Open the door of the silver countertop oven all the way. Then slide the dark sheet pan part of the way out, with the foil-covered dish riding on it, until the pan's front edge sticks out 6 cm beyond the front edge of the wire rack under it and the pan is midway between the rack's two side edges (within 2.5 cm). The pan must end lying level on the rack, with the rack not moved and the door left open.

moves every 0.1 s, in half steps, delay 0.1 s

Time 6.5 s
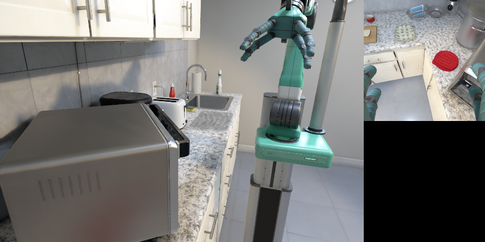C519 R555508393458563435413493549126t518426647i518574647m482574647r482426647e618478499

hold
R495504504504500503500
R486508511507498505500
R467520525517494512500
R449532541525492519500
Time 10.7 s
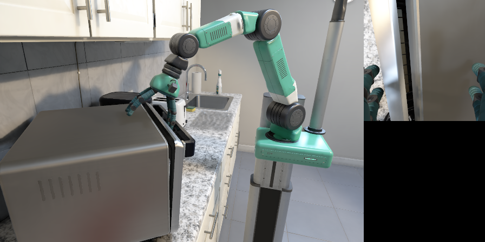C519 R476560428458589485416455471126t518429648i518574647m482574647r482428648e570487467

R589532528498500505500t500496498r500496499
R590540530r500497499
R588546531
R586552530502500495500r500501500
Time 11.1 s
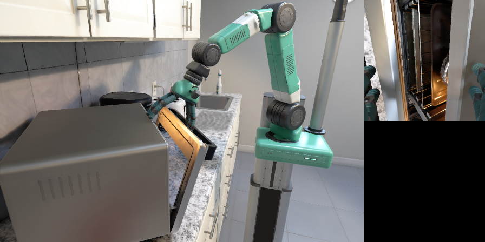C519 R492566433454587484418451472126t518425646i518574647m482574647r482424646e584481473

R583554529504500489500t500502501i500498501m500498501r500502501
R580548528506500484500t500501500i500499500m500499500r500501500
R579542526507500479500t500501500r500501500
R579538526509500473500t500510503i500486504m500486504r500514504
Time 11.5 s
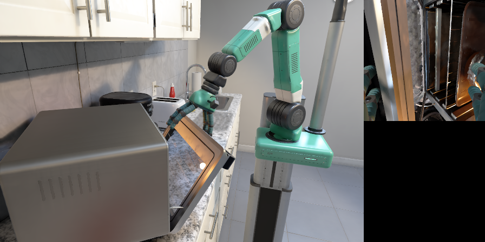C519 R508576439458590486415456471126t518427647i518573647m482573647r482427647e591479476

R582540527510500471500t500521505i500469506m500469506r500531506
R579534526510500471500t500534504i500450503m500450503r500550503
R579526526510500471500t500529501i500457498m500457498r500544498
R572524525509500473500t500484495i500524494m500524494r500476494
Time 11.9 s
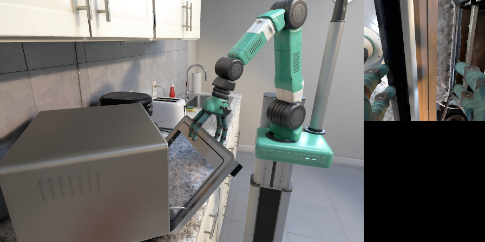C519 R524583444474596491409473469079t518449651i518544653m482544653r482456653e594478477

R569534522508500476500t500483496i500517494m500517494r500481495
R556540519506500479500t500486496i500527495m500527495r500472495
R547548515506500481500t500494497i500515496m500515496r500484496
R543558515506500479500t500494499i500514499
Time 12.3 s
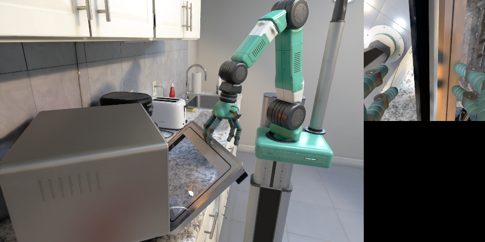C519 R537589448489599497406489467092t518443648i518550648m482550648r482451648e595478477

R543572515507500479500t500499500i500504500m500504500r500496500
R530584512506500479500t500501500i500501500m500501500r500499500
R517590507506500484500i500499500r500501500
R511586504i500499500
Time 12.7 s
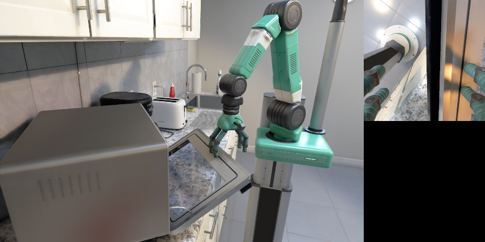C519 R545600451501600500405501467108t518439647i518562647m482562646r482439647e586481473

R513578505m500499500
R515562504
R511550504
R507540501
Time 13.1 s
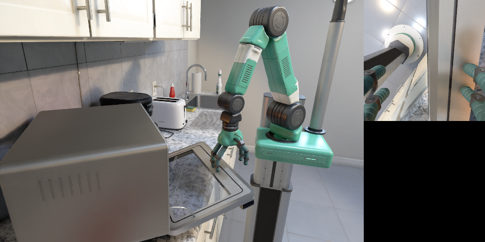C519 R548617452506600502406506467106t518439646i518561647m482561646r482439647e573486466

R505532502
R503518501
R503508501501500497500
Ri500498501m500499501
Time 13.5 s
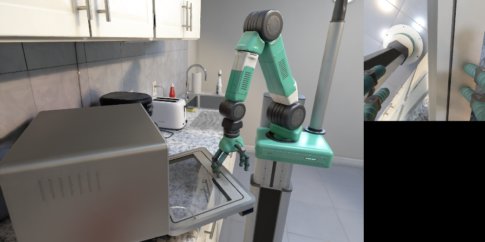C519 R549622453505600502406505467107t518439646i518562646m482562646r482439647e569489464

R500506500
Ri500497501
R495502498501500497500m500498501
R484492494500500500500
R461472488496500506500i500497501
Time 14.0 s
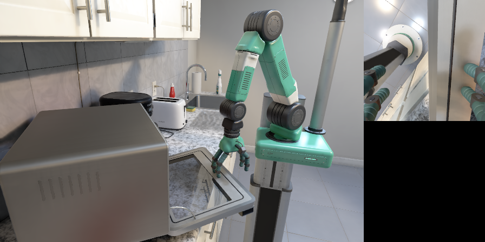C519 R549622453505600502406505467107t518439646i518562646m482561646r482439647e569489464

R435446480494500514500i500499500
R417430476490500520500i500501500m500501500
R409426473489500523500
R404432471487500524500
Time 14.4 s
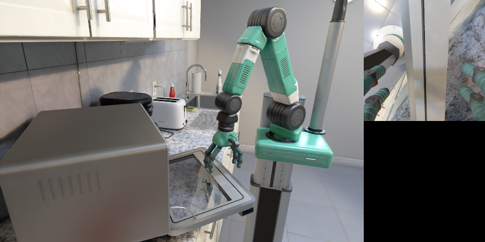C519 R538614449497600498406496467105t518439646i518560647m482560647r482439647e574486467

R401436470490500525500
R400442468490502525500
R398446467491502527500
R395452466491502527500
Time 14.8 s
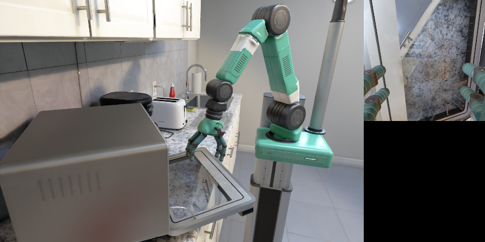C519 R519602443481598491407479468105t518439646i518561647m482561647r482439647e577484470

R390456466491500527500
R406466470491500522500
R430476479493500517500
R460488486496500511500
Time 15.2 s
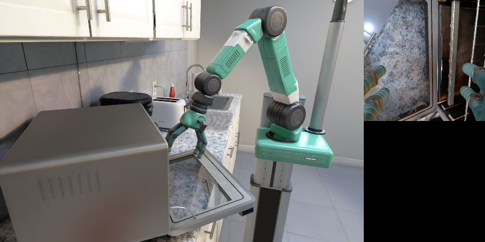C519 R499593437466593485412463471106t518439646i518561647m482561647r482439647e573486469

hold
R496498497499500503500
R500500500
hold
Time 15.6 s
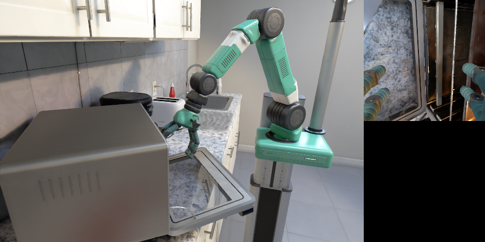C519 R494591435461591483414458471106t518439646i518561647m482561647r482439647e571486469

R497502499
R484514494499500503500
R463524489497500508500
R439534480496500511500
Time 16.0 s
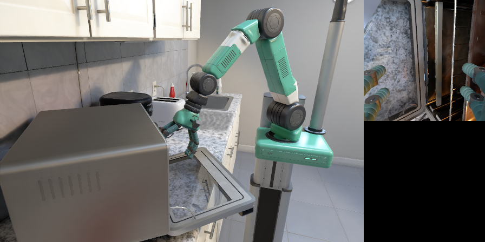C519 R493592434461590483414457472106t518439646i518561647m482561647r482439647e571487468

R426532476496500511500
R431528476497502508500
R445522482
R468524489499500503500
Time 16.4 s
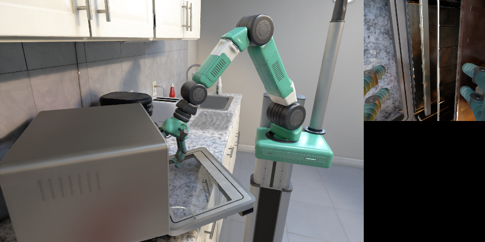C519 R480598430455587481417452473106t518439646i518561647m482561647r482439647e561493464

R487528495
R500522500
R511510504500500500500
R529500510502500495500
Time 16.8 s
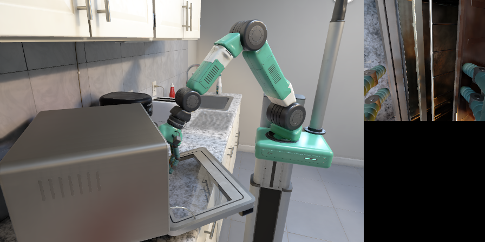C519 R476602429454587481417451473106t518439646i518561647m482561647r482439647e556496462

R545496516503500492500
R559492520506500488500
R566490521505500487500m500497500
R569490522505500487500i500498500
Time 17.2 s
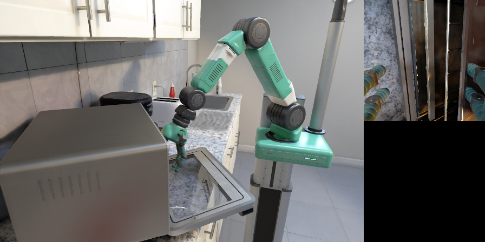C519 R483602431458589482415455472107t518439646i518562647m482563647r482439647e560494464

R566492521505500487500
R556494519506500488500m500496500
R543494515505500491500
R529496510m500496501
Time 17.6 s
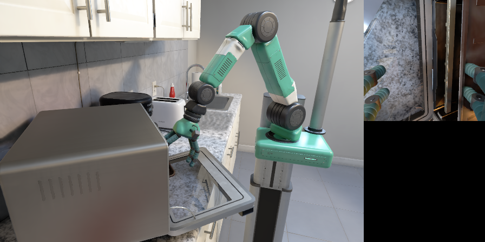C519 R494601435465592485412462471106t518439646i518561647m482563646r482439647e566489466

R519498506500500496500m500496501
hold
Rm500495501
hold
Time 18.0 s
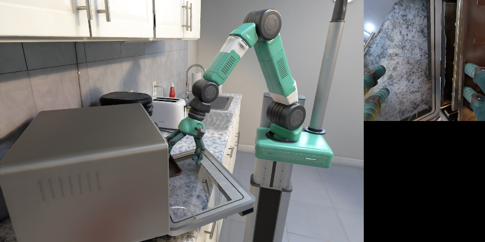C519 R500600437468594486411466471106t518439646i518561647m482562646r482439647e569488467

R502500499
Rm500495501
R500496500t500499500i500501500m500496501r500499500
R500490500
R500476500t500496500i500503500m500499502r500496500
R505460502499500503500t500497500i500503500m500500501r500497500
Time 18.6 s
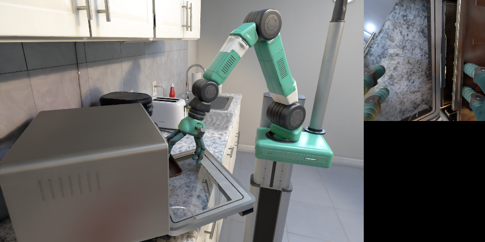C519 R500599437469594486411466471107t518439646i518562647m482561647r482439647e569488468

R518446505498500505500t500495500i500505500m500505500r500495500
R534436510496500511500m500506499
R547430515494500512500t500495500i500506500m500509499r500494500
R556426519494500512500i500504500r500496500
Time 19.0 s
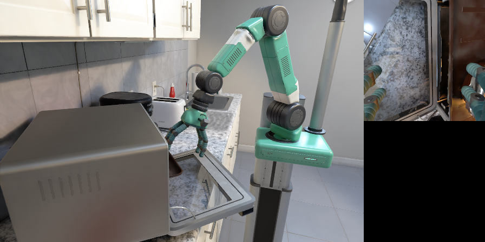C519 R503590438466593485412463471118t518433646i518567647m482564647r482433647e577484471

R553430519495500509500t500495500i500505500m500507500r500495500
R548436517495500509500
R537452511496500506500t500497500i500503500r500497500
R524468508497500504500i500501500r500499500
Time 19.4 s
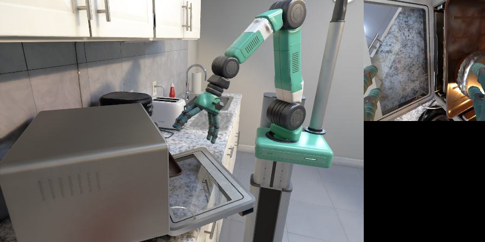C519 R513577441459589482415455473126t518427646i518573646m482574647r482427647e595478479

R512484503
hold
R500500500500500500500
hold
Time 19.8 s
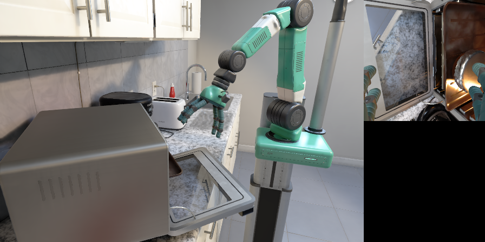C519 R516572442458588481416454473126t518426646i518574646m482574647r482426647e601477481

hold
R500500500
hold
hold
